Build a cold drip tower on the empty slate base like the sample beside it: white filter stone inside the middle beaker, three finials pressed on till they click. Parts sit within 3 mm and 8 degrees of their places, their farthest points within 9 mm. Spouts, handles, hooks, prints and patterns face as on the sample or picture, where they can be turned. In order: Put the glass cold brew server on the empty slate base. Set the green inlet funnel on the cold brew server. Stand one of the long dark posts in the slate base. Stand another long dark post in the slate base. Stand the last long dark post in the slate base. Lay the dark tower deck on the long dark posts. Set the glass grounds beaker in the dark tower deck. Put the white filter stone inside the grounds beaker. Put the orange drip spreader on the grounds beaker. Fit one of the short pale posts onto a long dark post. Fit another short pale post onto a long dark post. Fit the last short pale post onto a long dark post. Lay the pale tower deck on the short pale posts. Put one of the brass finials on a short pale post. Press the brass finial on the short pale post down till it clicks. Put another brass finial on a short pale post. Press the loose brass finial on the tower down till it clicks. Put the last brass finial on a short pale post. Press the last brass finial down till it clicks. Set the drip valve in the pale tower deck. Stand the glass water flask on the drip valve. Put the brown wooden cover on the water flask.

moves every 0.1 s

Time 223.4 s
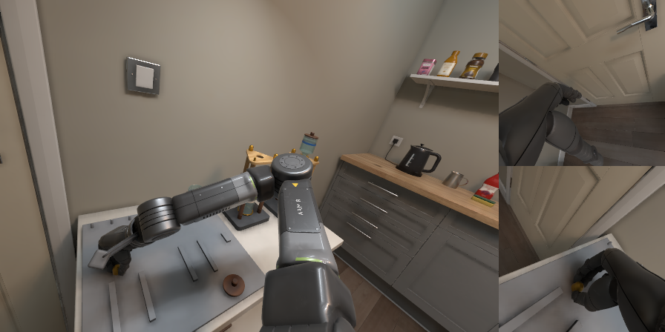C522 R445616334500600500408500538012t515532625i524559626m507559626r490540566l479540560e537541354 L390527251500600500592500461096t515512623i521394624m504394625r487393622l472396602e412530182 E432517

Rt501509497i499498499m499496498r500500499l500500499
Rt501513497i499498499m499494498r500500497l500500497
Rt501510497m500496498
R501497500t501508498i499496499r500500497
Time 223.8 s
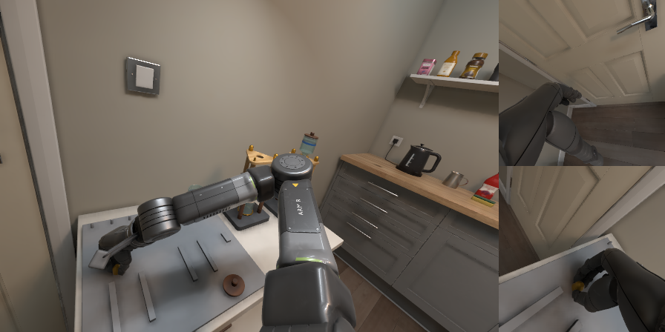C522 R445616334500600500408500538010t515535625i524560626m506558626r490540564l479540557e537541354 L390527251500600500592500461096t515512623i521394624m504394625r487393622l472396602e412530182 E432517

R502491501i499496498r500500497l501500498
R505482504m500495498l501501498
R513474511r500500497l500501498
R520468518t500508498l500500498
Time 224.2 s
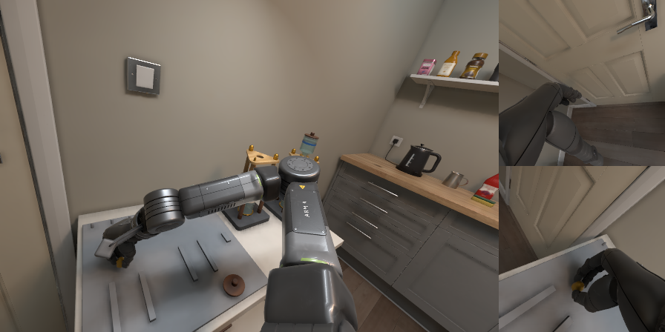C522 R448610337500600500408500538010t515534625i523560625m506558626r490540561l479540555e543542353 L390527251500600500592500461096t515512623i521394624m504394625r487393622l472396602e413530182 E432517

R526465524
R528464526t500509497r500501498l500501498
R530464527t501510497i499495499l500501498
R531465528t501511497m500494498r500501498
